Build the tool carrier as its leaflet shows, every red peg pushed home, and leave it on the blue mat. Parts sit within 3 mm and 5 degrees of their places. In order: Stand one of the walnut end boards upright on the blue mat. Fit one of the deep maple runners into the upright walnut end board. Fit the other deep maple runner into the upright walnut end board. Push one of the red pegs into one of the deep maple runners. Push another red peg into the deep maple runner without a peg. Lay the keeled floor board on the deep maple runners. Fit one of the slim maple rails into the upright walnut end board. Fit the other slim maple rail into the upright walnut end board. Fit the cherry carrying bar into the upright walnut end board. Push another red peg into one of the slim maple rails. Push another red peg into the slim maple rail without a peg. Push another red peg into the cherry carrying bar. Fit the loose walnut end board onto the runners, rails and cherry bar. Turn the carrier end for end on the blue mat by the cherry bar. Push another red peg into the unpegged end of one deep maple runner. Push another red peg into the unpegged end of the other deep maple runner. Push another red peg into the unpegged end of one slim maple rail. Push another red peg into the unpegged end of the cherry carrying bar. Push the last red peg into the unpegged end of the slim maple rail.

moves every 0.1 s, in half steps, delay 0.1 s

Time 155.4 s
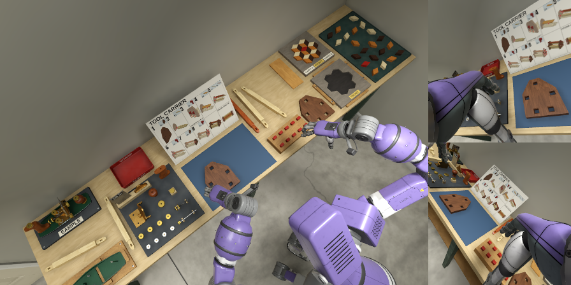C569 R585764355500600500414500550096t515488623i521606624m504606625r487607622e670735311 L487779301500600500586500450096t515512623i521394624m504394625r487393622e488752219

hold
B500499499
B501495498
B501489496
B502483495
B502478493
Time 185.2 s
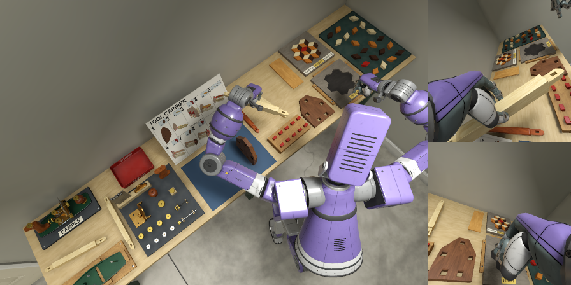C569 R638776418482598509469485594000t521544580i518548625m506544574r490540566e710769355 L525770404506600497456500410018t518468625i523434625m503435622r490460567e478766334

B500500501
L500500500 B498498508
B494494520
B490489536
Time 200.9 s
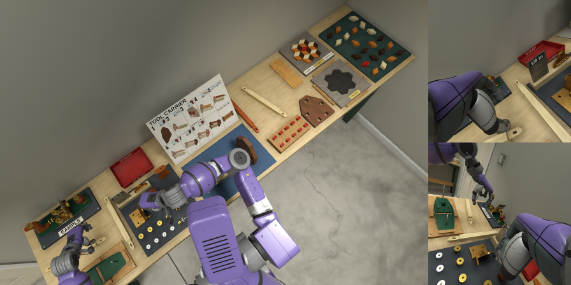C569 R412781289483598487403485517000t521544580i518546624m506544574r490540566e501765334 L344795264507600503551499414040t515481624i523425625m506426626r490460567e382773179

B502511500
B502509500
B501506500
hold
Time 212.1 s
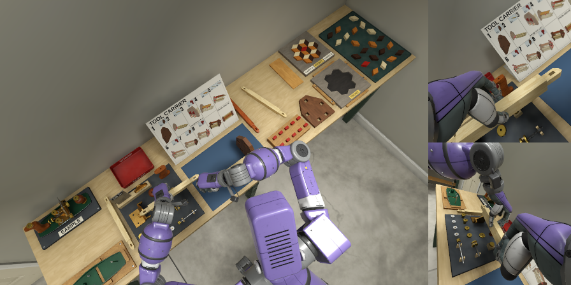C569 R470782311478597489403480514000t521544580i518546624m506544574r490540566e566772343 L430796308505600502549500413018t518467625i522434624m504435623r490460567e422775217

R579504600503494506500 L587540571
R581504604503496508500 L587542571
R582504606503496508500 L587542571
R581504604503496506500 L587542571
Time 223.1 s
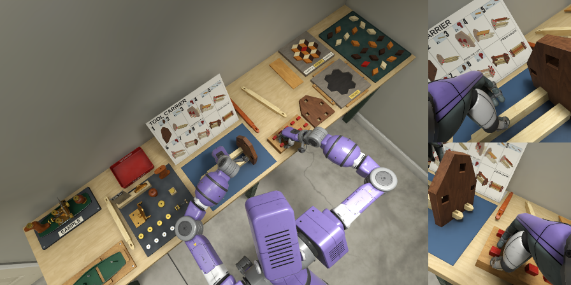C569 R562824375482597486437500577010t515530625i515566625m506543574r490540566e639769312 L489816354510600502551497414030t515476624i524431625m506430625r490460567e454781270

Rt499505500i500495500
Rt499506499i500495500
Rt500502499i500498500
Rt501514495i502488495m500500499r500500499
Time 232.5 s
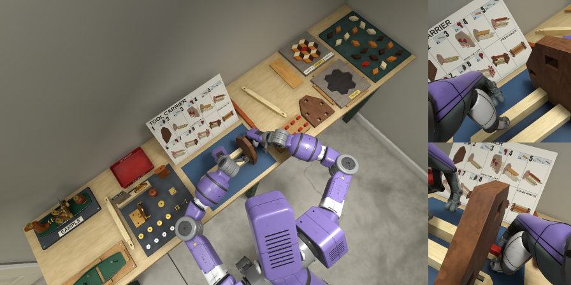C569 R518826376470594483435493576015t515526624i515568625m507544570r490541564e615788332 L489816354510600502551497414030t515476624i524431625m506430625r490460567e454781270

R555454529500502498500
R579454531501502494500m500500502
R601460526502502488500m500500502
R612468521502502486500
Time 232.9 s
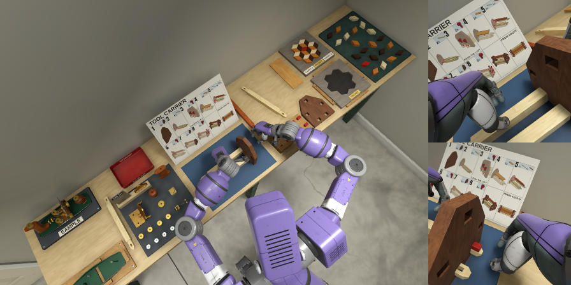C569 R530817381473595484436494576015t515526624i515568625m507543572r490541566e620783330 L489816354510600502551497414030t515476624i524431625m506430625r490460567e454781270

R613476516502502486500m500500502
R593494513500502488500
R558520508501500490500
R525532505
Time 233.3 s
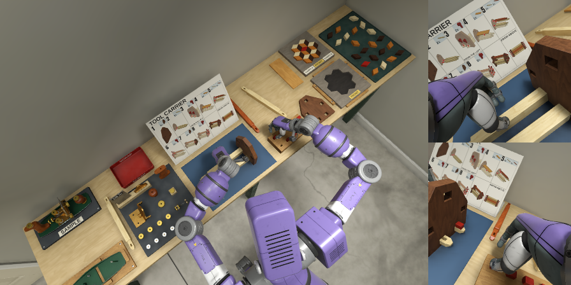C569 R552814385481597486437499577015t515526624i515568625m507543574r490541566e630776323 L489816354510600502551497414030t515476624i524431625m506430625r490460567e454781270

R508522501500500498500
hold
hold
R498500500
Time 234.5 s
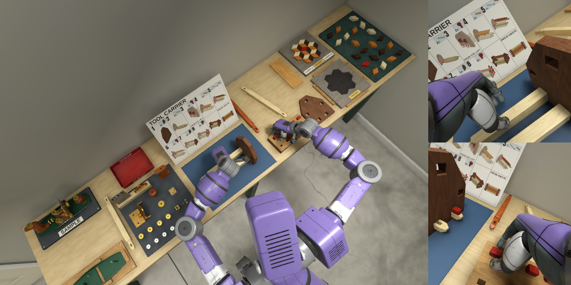C569 R554824386483597486436500577015t515526624i515568625m507543574r490541566e631777322 L489816354510600502551497414030t515476624i524431625m506430625r490460567e454781270

hold
Rt500505500i500495500
hold
Rt500505500i500495500
Rt500504500i501495500
Rt500504500i501495500
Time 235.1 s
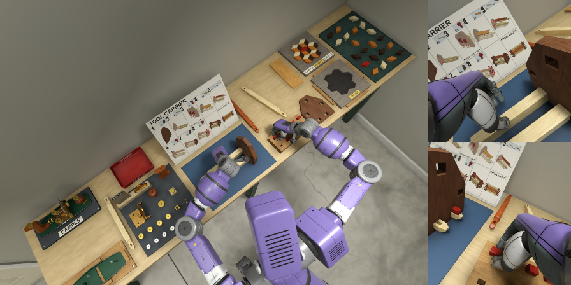C569 R554824386483597486436500577008t515530624i515563625m507543574r490541566e631777322 L489816354510600502551497414030t515476624i524431625m506430625r490460567e454781270

Rt500504500i501495500
Rt500501500i500498500
Rt500511496i501489496m500500499r500500499
R500500500t502524490i504477489m500500497r500500497
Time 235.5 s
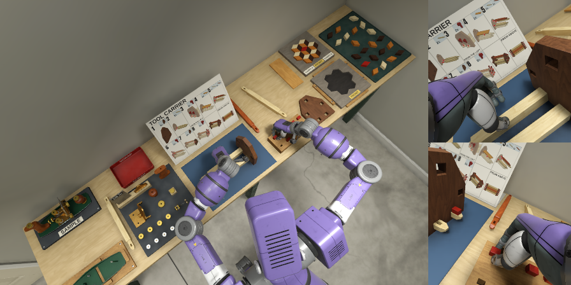C569 R554824386483597486436500577004t515533625i516559626m507543574r490541566e631777322 L489816354510600502551497414030t515476624i524431625m506430625r490460567e454781270

Rt504533484i506469483
Ri506470484m500500497r500500497
Ri506470484m500500497r500500497
Rm500500497
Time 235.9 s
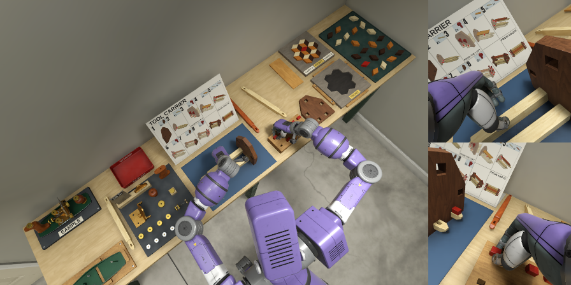C569 R554824386483597486436500577000t515535624i516557625m507544572r490541563e631777322 L489816354510600502551497414030t515476624i524431625m506430625r490460567e454781270

Rt504531486m500500497r500500497
hold
Rt502518494i503482493r500500499
Rt500502500i500498500m500500501r500500501
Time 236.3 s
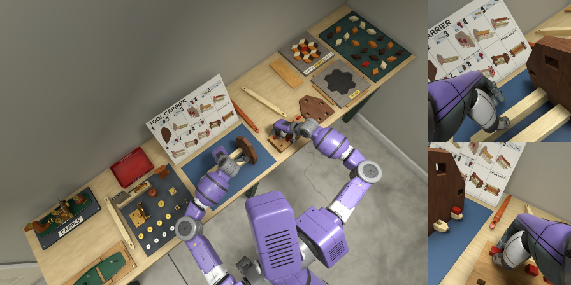C569 R554824386483597486436500577000t515535624i516557625m507544568r490541559e631777322 L489816354510600502551497414030t515476624i524431625m506430625r490460567e454781270

Rt500499500i500501500r500500502
Rt500499499i499501499
Rt501499499i500501499m500500501
Rt501498500i500502500
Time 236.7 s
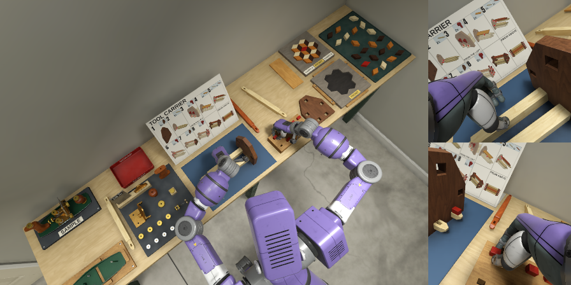C569 R554824386483597486436500577004t515533624i516560625m507544569r490541560e631777322 L489816354510600502551497414030t515476624i524431625m506430625r490460567e454781270

Rt500492500i499508500m500500502r500500502
Ri499508500r500500503
Rt500495500m499500502r500500504
Rm499500502
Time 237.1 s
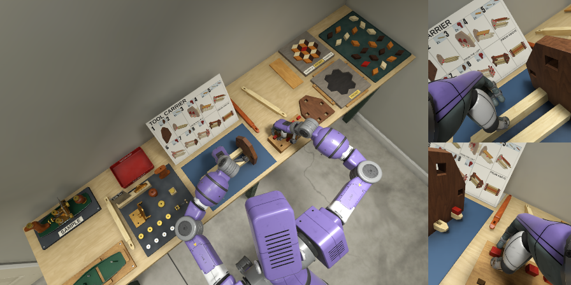C569 R554824386483597486436500577013t515527624i515566625m507544571r490541562e631777322 L489816354510600502551497414030t515476624i524431625m506430625r490460567e454781270

Rm500500502r500500502
Rm500500502
Rm500500502
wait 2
R500486500
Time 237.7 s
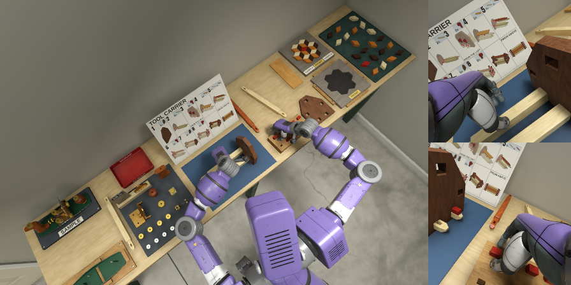C569 R554824386483597486436500577016t515525624i515569625m506543574r490541566e631777322 L489816354510600502551497414030t515476624i524431625m506430625r490460567e454781270

R500474500
R500468500
R500472500
R500482500
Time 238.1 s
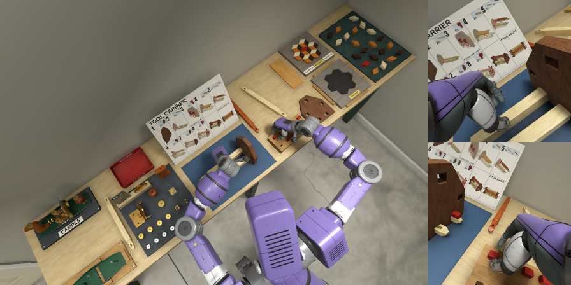C569 R554820386483597486437500577016t515525624i515569625m506543574r490541566e631776322 L489816354510600502551497414030t515476624i524431625m506430625r490460567e454781270

hold
hold
hold
R500514500
R500528500
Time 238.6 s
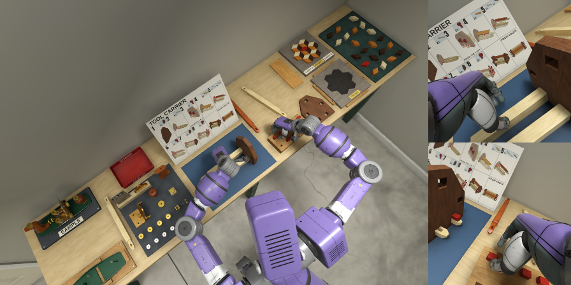C569 R554818386483597486436500577016t515525624i515569625m506543574r490541566e631776322 L489816354510600502551497414030t515476624i524431625m506430625r490460567e454781270

R502534500
R502526500
R500514500
R500506500
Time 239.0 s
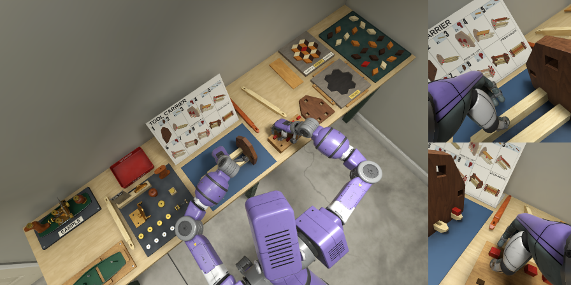C569 R554824386483597486436500577016t515525624i515569625m506544574r490541566e631777322 L489816354510600502551497414030t515476624i524431625m506430625r490460567e454781270

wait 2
Rt500501500i500499500
Rt500504500i500496500
hold
Rt500503500i500496500
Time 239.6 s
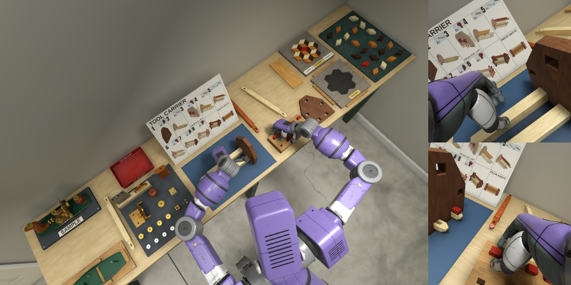C569 R554824386483597486436500577015t515526624i515568625m506544574r490541566e631777322 L489816354510600502551497414030t515476624i524431625m506430625r490460567e454781270

Rt500503500i500496500
Ri500496500
Rt500503500i500496500
Rt499503500i500496500
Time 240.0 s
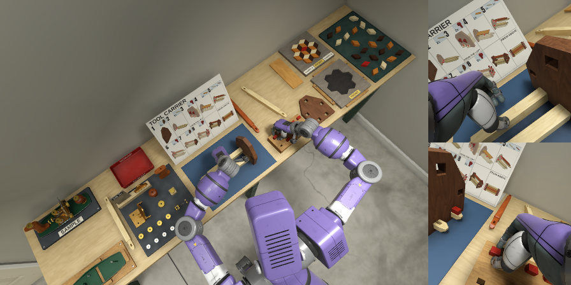C569 R554824386483597486436500577008t515530624i515563625m506544574r490541566e631777322 L489816354510600502551497414030t515476624i524431625m506430625r490460567e454781270

Rt500503500i501496500
Rt500503500i501495500
Rt501504499i501495498
Rt502516494i503483493m500500497r500500498
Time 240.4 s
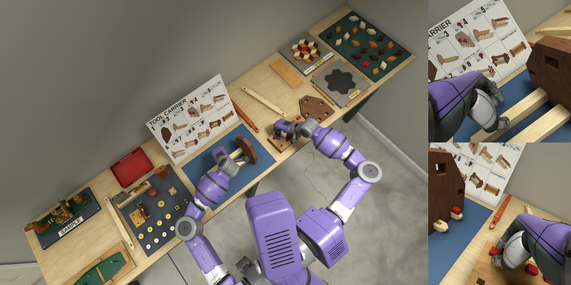C569 R554824386483597486436500577004t515533624i516559626m506544574r490541566e631777322 L489816354510600502551497414030t515476624i524431625m506430625r490460567e454781270

Rt503528488i505473486r500500497
Rt503531486i505471485m500500497
Ri505470484m500500497r500500497
Rt504530486m500500497r500500497
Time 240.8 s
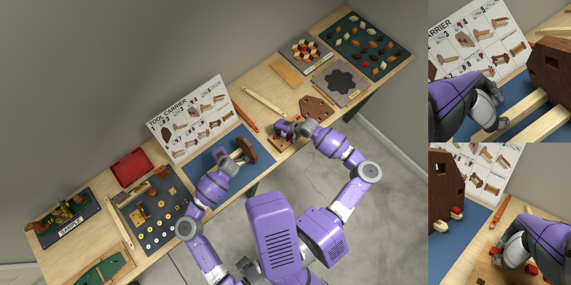C569 R554824386483597486436500577001t515535623i516557625m506544571r490541563e631777322 L489816354510600502551497414030t515476624i524431625m506430625r490460567e454781270

Rm500500497
Rm500500497r500501497
hold
R500496500m500500497r500501497
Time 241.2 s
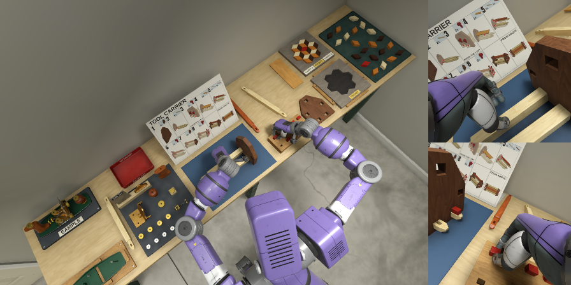C569 R554824386483597486436500577001t515535623i517557625m506544568r490541560e631777322 L489816354510600502551497414030t515476624i524431625m506430625r490460567e454781270

R500480500
R498460498m500500497r500501498
R493446495
R480446487498500502500
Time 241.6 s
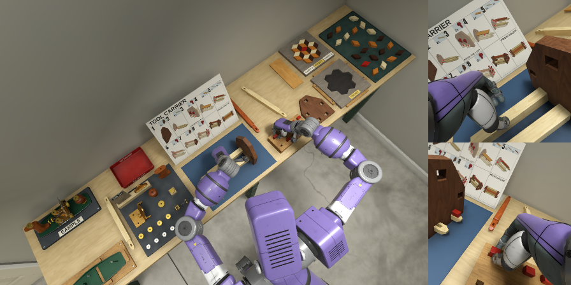C569 R554820386483597486437500577001t515535623i517557625m506544565r490542556e631776322 L489816354510600502551497414030t515476624i524431625m506430625r490460567e454781270

R447470467493504505500
R418498447489506506500
R404516437489506506500e471518524
R409518440491506507500e473514522
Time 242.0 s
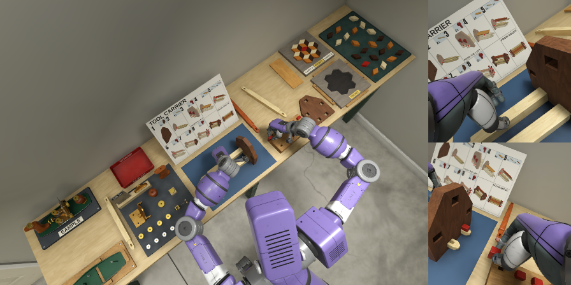C569 R546813381480597483438501578001t515535623i517557625m506544563r490543556e628778324 L489816354509600502551497414030t515476624i524431625m506430625r490460567e454781270

R426518450493504505500
R451518465496502503500
R473512480
hold
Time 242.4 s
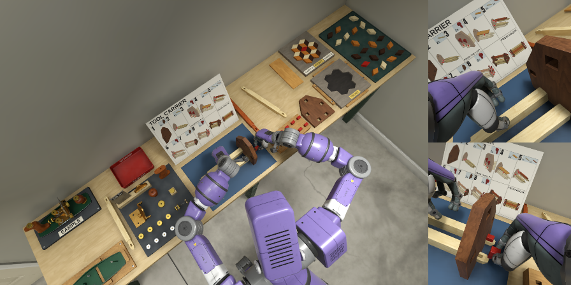C569 R529817369476595478441504580001t515535623i517557625m506544563r490543556e623781329 L489816354509600502552497414030t515476624i524431625m506430625r490460567e454781270

hold
hold
R493508495501504504500
R488514490501508506500
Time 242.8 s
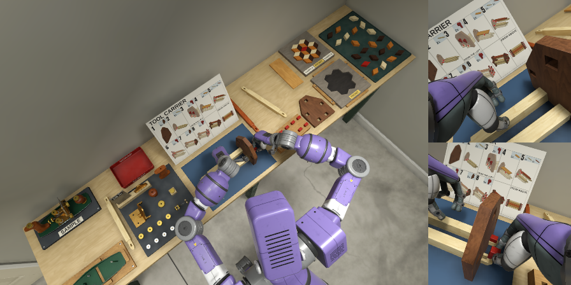C569 R527818368476595478441503580001t515535623i517557625m506544563r490543556e622781329 L489816354509600502551497414030t515476624i524431625m506430625r490460567e454781270

R490518489t505530486m500501499
R495514495502502500500
R498510498
hold
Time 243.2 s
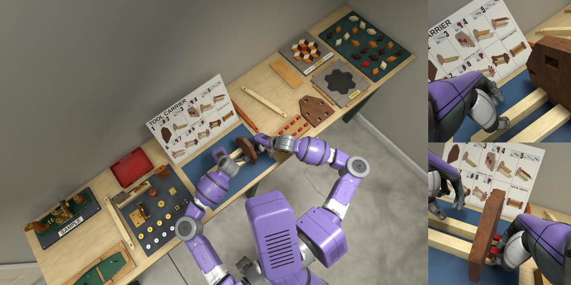C569 R526821366473594480444502583001t515535623i517557625m506545563r490543556e623782328 L489816354510600502551497414030t515476624i524431625m506430625r490460567e454781270

hold
hold
R498506498503500494500
R495514497507500491500
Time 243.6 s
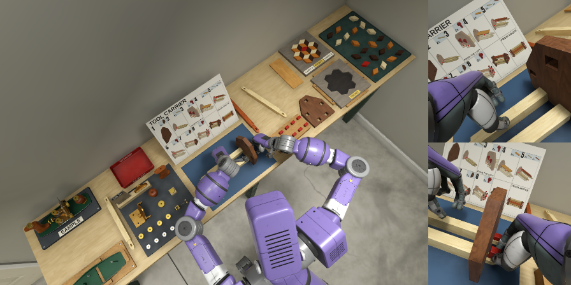C569 R525822366474594480444501583001t515535623i517557625m506545562r490543556e623782328 L489816354510600502551497414030t515476624i524431625m506430625r490460567e454781270

R494518497507500491500
R495518497503500494500
R498516498501500496500
R500514498
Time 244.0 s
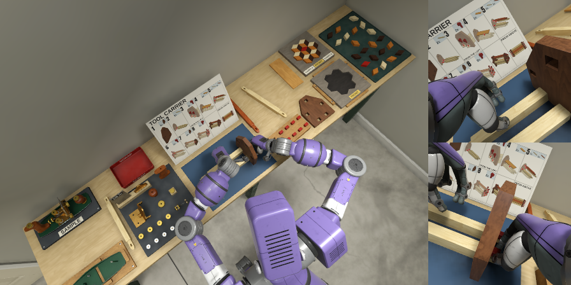C569 R524825366479596484444501583001t515535623i517557625m506545562r490543556e621784330 L489816354509600502551497414030t515476624i524431625m506430625r490460567e454781270

R500508500
R500506500
hold
hold
Rt503516495i502484494
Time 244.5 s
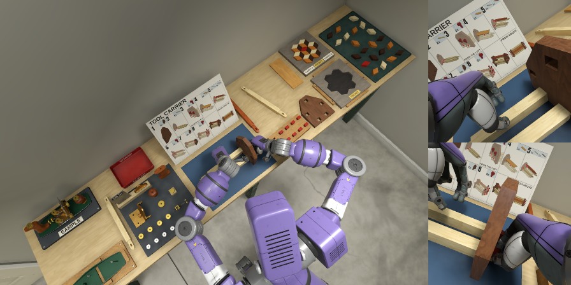C569 R524826366479597484444501583001t515535623i517557625m506545562r490543556e620784330 L489816354509600502551497414030t515476624i524431625m506430625r490460567e454781270

Rt499500500i500499500
Rt500499500i500501500
Rt500499500i500501500
Rt500499500i500502500
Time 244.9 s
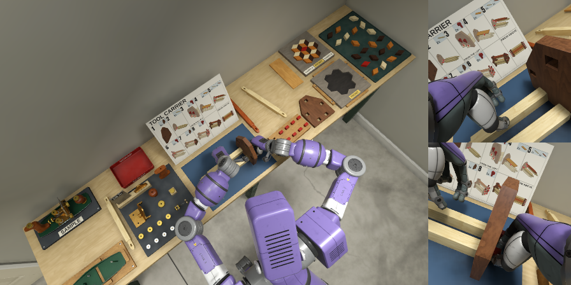C569 R524826365479597484444501583004t515533624i516559625m507545562r490543556e620784330 L489816354510600502551497414030t515476624i524431625m506430625r490460567e454781270

Rt500498500i500502500
Rt501494500i500507500m500499504r500499504
Rt500494500i499506500r500498506
Rm500499508r500498507
Ri499502500m500500505r500499505
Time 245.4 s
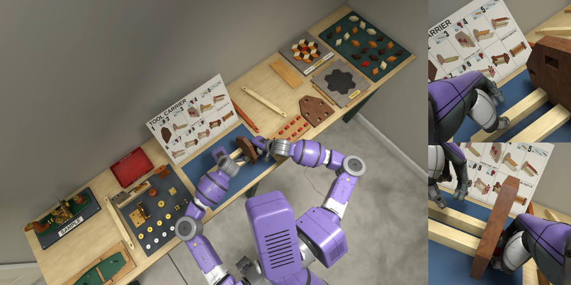C569 R524827365480597484444502583012t515528624i516565625m507544565r490541559e620784330 L489816354510600502551497414030t515476624i524431625m506430625r490460567e454781270

R502494502m500500503r500500504
R507482505m500500502
R516472512m500500502
R527466518m500500502
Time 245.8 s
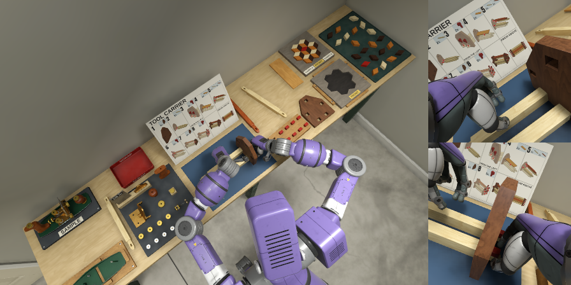C569 R525826366479597484444502583015t515526624i515568625m507544570r490541565e621784330 L489816354510600502551497414030t515476624i524431625m506430625r490460567e454781270

R529468522m500500502
R527474520m500500502
R518484514
hold
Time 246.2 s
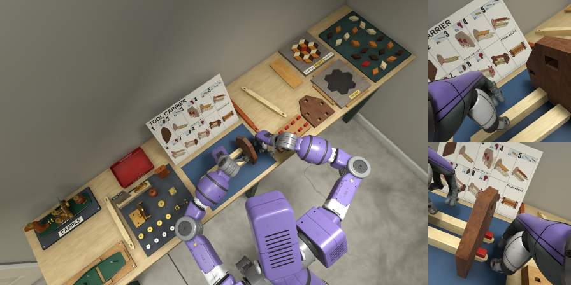C569 R530819369479597484444502583015t515526624i515568625m507543573r490541566e623781328 L489816354510600502551497414030t515476624i524431625m506430625r490460567e454781270

R500498502
hold
R500500500
Rt500499501i500502501m499500502
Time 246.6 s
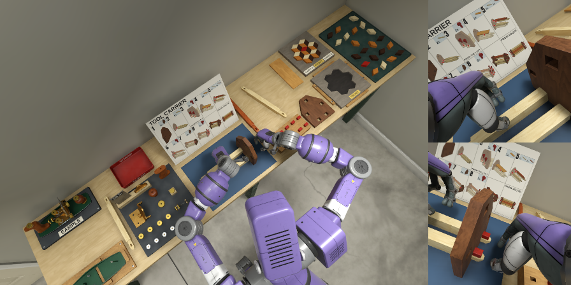C569 R531818371479597484444502583015t515526624i515568625m507543574r490541566e624780328 L489816354510600502551497414030t515476624i524431625m506430625r490460567e454781270

Rt500491502i500511502m499501512
Rt500478502i502523502m498512533
Rt500469499i506530499m498542546
Rt500472497i506524497m499554537
Ri506514497m502548516
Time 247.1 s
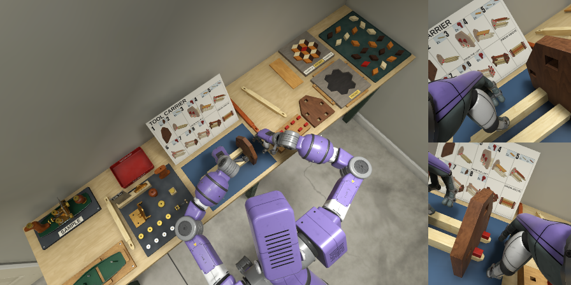C569 R531818371479597484444502583054t515505626i517591628m504557609r490541566e624780328 L489816354510600502551497414030t515476624i524431625m506430625r490460567e454781270

Ri504506498m502527502
hold
hold
R509496509502510498500t500504501i500498500m500496500 L507482489502510500500
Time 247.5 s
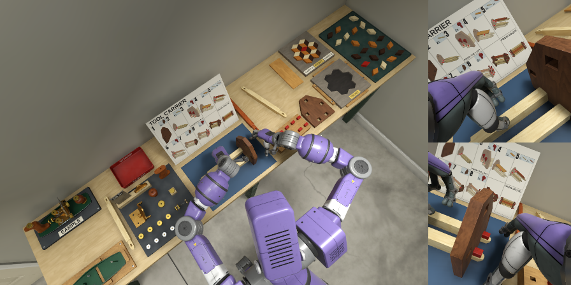C569 R531818371479597484444502583096t515489623i523603625m506606626r490541566e624780328 L489816354510600502551497414030t515476624i524431625m506430625r490460567e454781270

R519490520501520496500i500498500 L517462475506520499500
R532484530501534496500m500495500 L527438460510530499500
R540482539501544494500t500508502m500499500 L533426449510538499500
R547480546501550494500t500501501i500505499m500499500 L538414442512546498500
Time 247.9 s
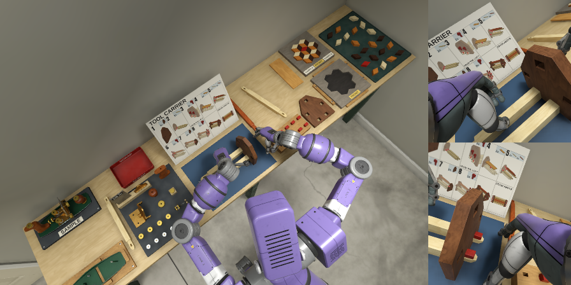C569 R534817373480597486452502587093t515492624i523597627m506602625r490541566e624780327 L491811351510599504544499410030t515476624i524431625m506430625r490460567e450779267

R549480548503552492500i500504498 L540410440514548498500e465470469
R551480549503554492500i501505498 L540410440514546498500
R549480548503554492500i501503499 L537418444512542498500
R545480546501552492500 L528436458508534499500
